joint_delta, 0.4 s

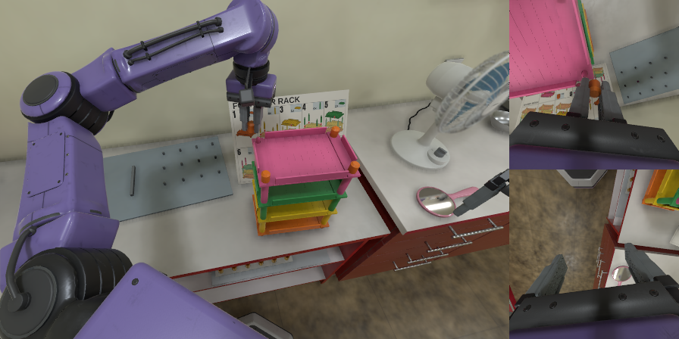R joints 154 56 50 117 89 112 -133, 400 -234 372, 0 0 -100, 56 83 0, 94. L joints 110 52 90 100 -28 -130 108, 492 229 341, 0 1 -100, -20 98 1, 19. Torso joints 831. Base. Head 27 51. Camera 118 34 691, 56 28 -78, 45 -89 0

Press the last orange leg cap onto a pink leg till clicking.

R500501500500500500500500 L513472495494512508518481 B500500500
